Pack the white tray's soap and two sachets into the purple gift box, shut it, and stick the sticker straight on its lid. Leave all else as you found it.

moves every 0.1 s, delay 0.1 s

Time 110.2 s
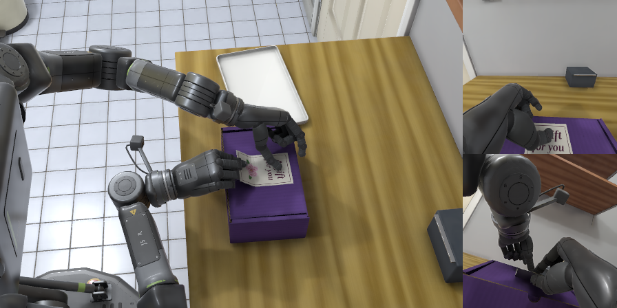C553 R506729411580549535554417490000t515535625i517549625m506545562r490543556l478542551e476729320 L530731417543576451412523457023t518480625i515425625m506456574r490460566l479461559e432730479

Rt500494498i498515501m500499506r500498504 Lt495502500
R496496499m500499504l501498505 Lt495502500
R496497499t500498498i499504500m500499507r500499507l501499503 Lt494502500
R495497499m500501504l501499506
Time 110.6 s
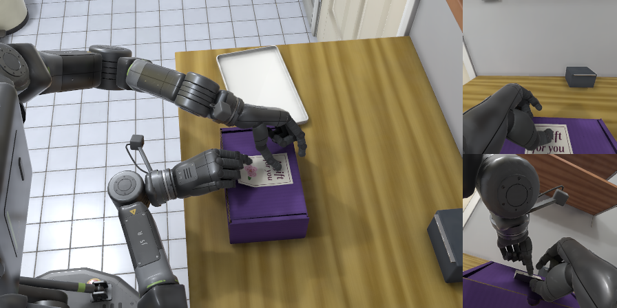C553 R506729411581548534554417490012t514527624i515564626m507544567r490541560l478540554e476728320 L530731417543576451412523457024t517481625i515425625m506456574r490460566l479461559e432730479

R494498499t501502499m500501504r500500504
Rm500500502r500500502l500499504 Lt493501499
R494497500t502504500m500500502r500500502
Rt502504500 Lt493501499
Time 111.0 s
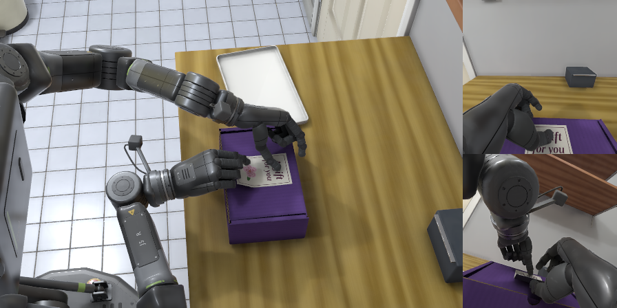C553 R505729411581548534554417490011t514527624i515562626m507544572r490541565l479539559e476729320 L530731417543576451412522458025t517481624i515425625m506456574r490460566l479461559e432730479

R495498499t502505500m500500502
R495498499 Lt493500500
Rt502504500
Lt492500500
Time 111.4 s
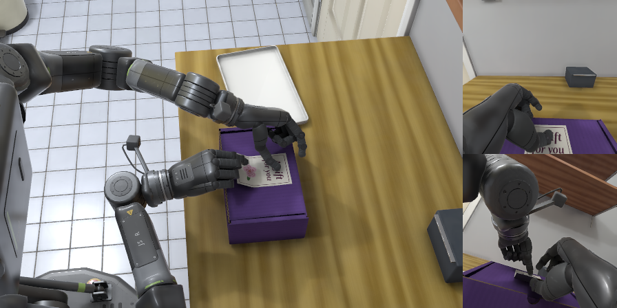C553 R505729410581548534554417490009t514529624i515562626m507544574r490541566l478539559e476729320 L530731417543575451412523457026t516482624i515425625m506456574r490460566l479461559e433730479

Lt492499500
Rt502503499
hold
R498499499t500501500 Lt492500499
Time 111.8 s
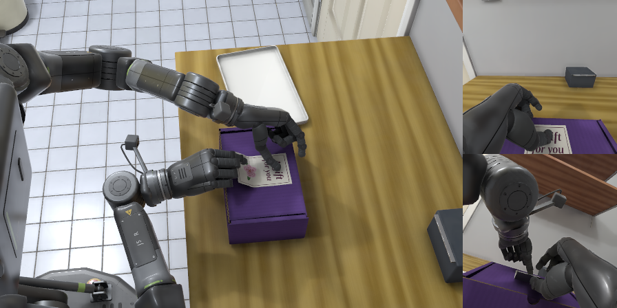C553 R504728411580548535554417490006t515532624i515562626m507544574r490541566l478539559e476729321 L530731417543575451412523457025t516481625i515425625m506456574r490460566l479461559e432730479

R497499499t499499501
R496498499e497505500
Rt499499500e497505500 Lt491499499
hold
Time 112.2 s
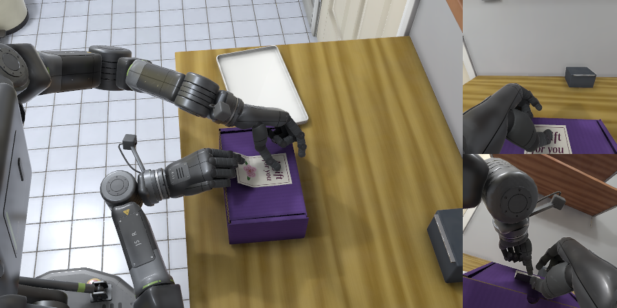C553 R503728411580548535554417490006t515532625i515562626m507544574r490541566l478539559e475730321 L530731417543575451412523457025t516481624i515425625m506456574r490460566l479461559e432730479

hold
hold
R486499496e489513499
R474500494e479526498
R472505492e474529497 L500503501t491499500
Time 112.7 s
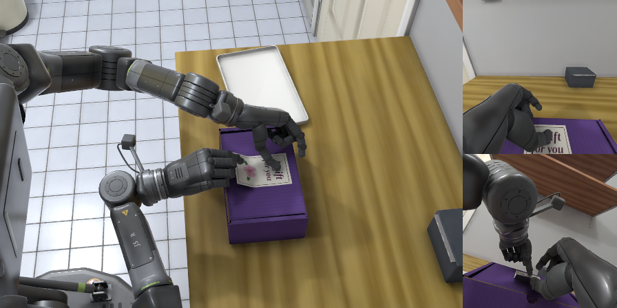C553 R501728410580548535554417490007t515531624i515562626m507544574r490541566l478539559e473732321 L530731417543575451412522457025t515481624i515425625m506456574r490460566l479461559e433730479

R478511493e475526495
R487519492e477523490
R495526493 L501503501
R502526494 Lt491500499
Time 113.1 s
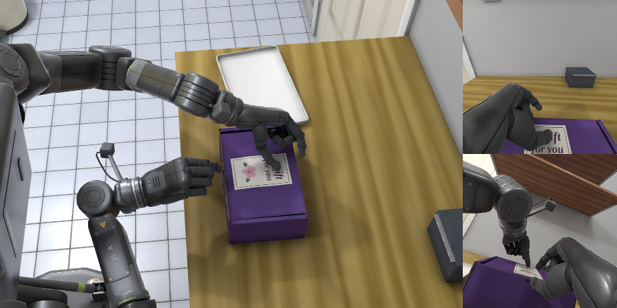C553 R492732407580548535554417490007t515531624i515562626m507544574r490541566l478539559e463743318 L530731417543575451412523457024t515480625i515425625m506456574r490460566l479461559e433730479

R506521496 L499502501
R505512498 L491503500
L482503499
Ri500502500 L477502498t493503500
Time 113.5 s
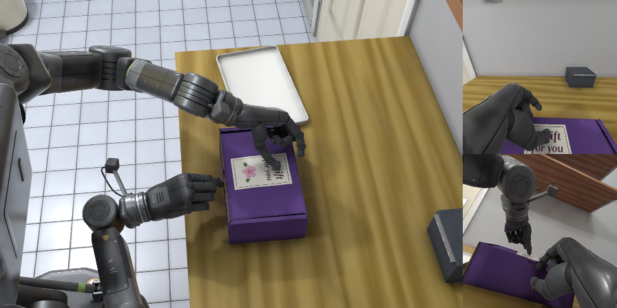C553 R493741406580548535554417490006t515531624i515561625m507544574r490541566l478539559e460746315 L529731417543575451412523457023t514479624i515425625m506456574r490460566l479461559e432731479

L475502496t495506500e486499508
L475503496t496508501
Ri499503500 L475503496t497509501
Ri499503501 L475503497t498510501
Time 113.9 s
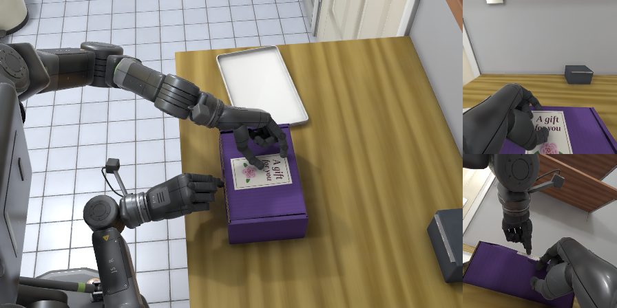C553 R493741406580548535554417490006t515531624i516561625m507544574r490541566l478539559e460746315 L521731416544576451413523457019t511475623i515425625m506456574r490460566l479461559e427731482

Ri499503501 L477503497t499511501
Ri499503501 L485502498
Ri499504501 Lt499510500
L498502499t498509500
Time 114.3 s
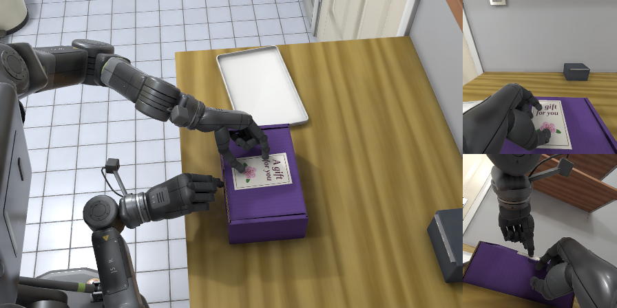C553 R493741406580548535554417490006t515531624i515561625m507544574r490541566l478539559e460746315 L511731415544576451413523457023t514479624i515425625m506456574r490460566l479461559e421731484

Lt498508500
hold
R500499498i499505501 L500501498
R495497495 L500495499
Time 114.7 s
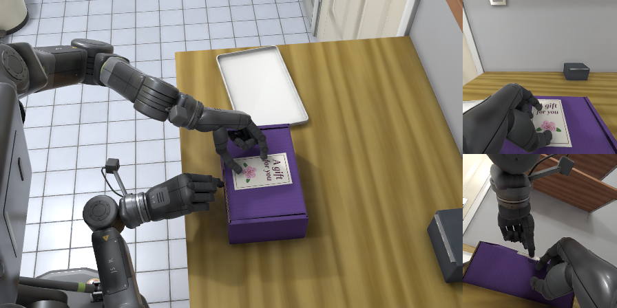C553 R493741406580548535554417490006t515531624i515561625m507544574r490541566l478539559e460746315 L511731415544576451413523457026t515482624i515425625m506456574r490460566l479461559e421731485

R491493490t500497500i499508501 L499488500t498506501
R493483479t500492500i500510500e505496485 L499482503t499502500
R498472468t500487500i500511499e510491475 L498480509t502497500i500498500
R503467461t500488500e511488468 L497478525t503496500
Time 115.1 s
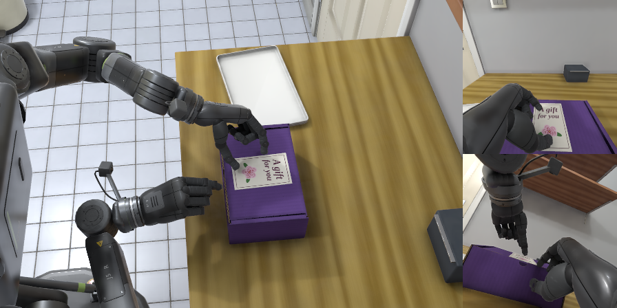C553 R491737400580548535554417490016t515527624i515571626m507544574r490541566l478539559e461746311 L511727416543576451412523457031t512487625i515425625m506456574r490460566l479461559e423729485

R506469460e509487466 L496477541
R511474459e508484461 L495476551t501498500
R518479459e506480456 L494476553
R523484458e503477453 L494475551
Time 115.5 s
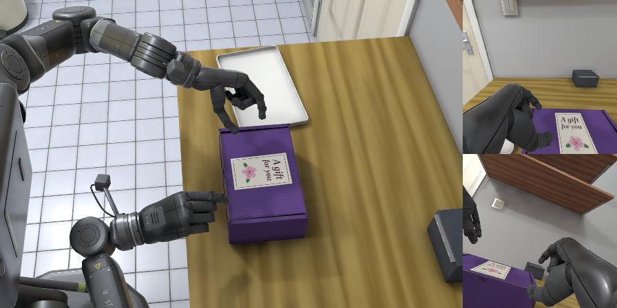C553 R495725383580549535555417490029t515517624i515577625m507544574r490541566l478539559e465740297 L509718434543576451413523457029t515484625i515424625m506456574r490460566l479461559e414717496

R524487461e500476455 L495477547
R516491474 L497484530
hold
hold
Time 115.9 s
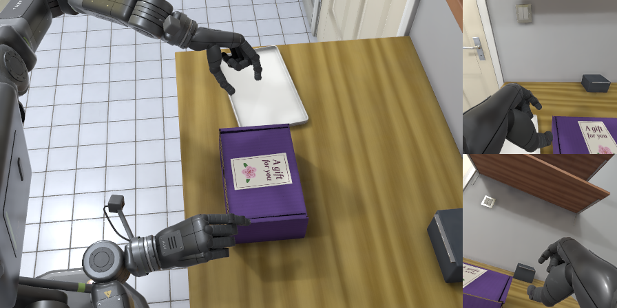C553 R503721371580548535555417490029t515517624i515577625m507544574r490541566l478539559e465731279 L508710450543576451412523458028t515484625i515424625m506456574r490460566l479461559e400697504

L500500499
hold
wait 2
R499500498 L499499498
hold
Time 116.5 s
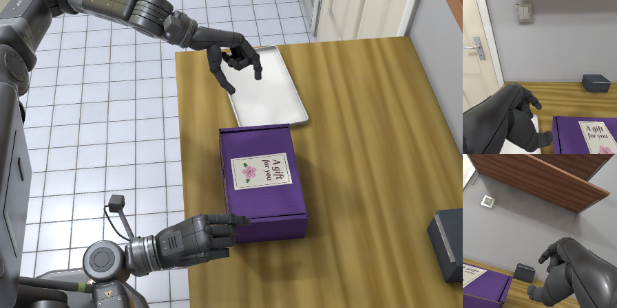C553 R503721371580548535554417490029t515517624i515577625m507544574r490541566l478539559e465731279 L508710450543576451412523457028t515484625i515424625m506456574r490460566l479461559e400697504

hold
hold
hold
hold
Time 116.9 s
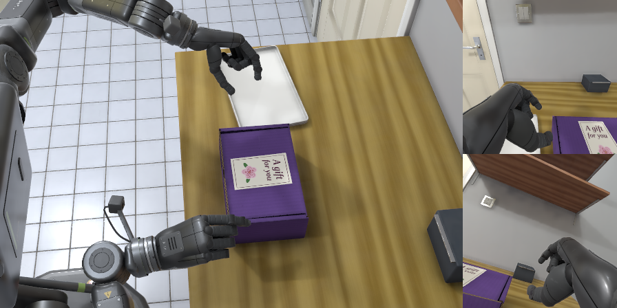C553 R503721371580548535554417490029t515517624i515577625m507544574r490541566l478539559e465731279 L508710449543576451412523457028t515484625i515424625m506456574r490460566l479461559e400697504

hold
hold
hold
hold
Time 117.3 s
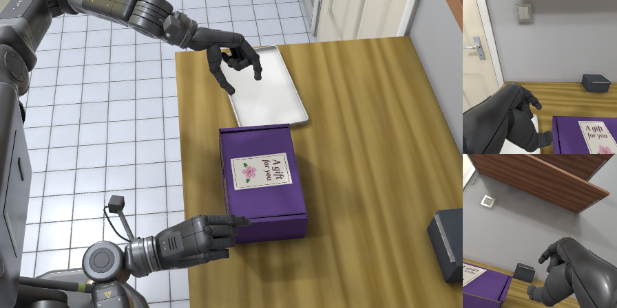C553 R503721371580548535554417490029t515517624i515577625m507544574r490541566l478539559e465731279 L508710449543576451412523457028t515484625i515424625m506456574r490460566l479461559e400697504

done
